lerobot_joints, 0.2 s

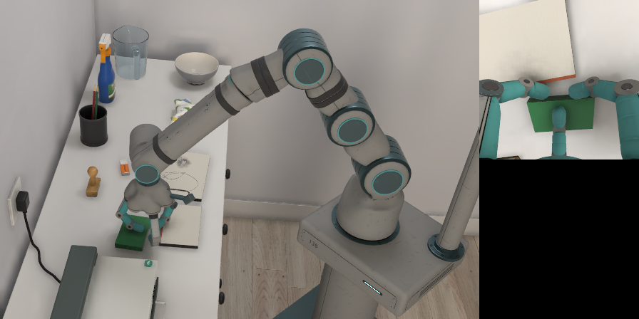R joints 37 38 -11 109 1 46 -42, 410 -375 13, -2 3 -100, 100 7 -2, 33, tips 0 -27 161, 23 13 161, -22 13 159. Camera 1223 637 1289, -58 -53 -62, -72 69 9
{"j1.pos": 37.1, "j2.pos": 37.5, "j3.pos": -10.7, "j4.pos": 109.0, "j5.pos": 1.1, "j6.pos": 46.3, "j7.pos": -41.6, "grip.pos": 18, "thumb_x.pos": 0.0, "thumb_y.pos": -26.9, "thumb_z.pos": 160.6, "index_x.pos": 23.4, "index_y.pos": 13.1, "index_z.pos": 161.0, "middle_x.pos": -21.8, "middle_y.pos": 12.6, "middle_z.pos": 158.8}

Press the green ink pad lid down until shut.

{"j1.pos": 37.1, "j2.pos": 36.9, "j3.pos": -10.8, "j4.pos": 109.1, "j5.pos": 1.2, "j6.pos": 47.4, "j7.pos": -41.6, "grip.pos": 25, "thumb_x.pos": 0.0, "thumb_y.pos": -32.9, "thumb_z.pos": 161.1, "index_x.pos": 28.4, "index_y.pos": 16.1, "index_z.pos": 161.0, "middle_x.pos": -31.3, "middle_y.pos": 18.1, "middle_z.pos": 162.8}
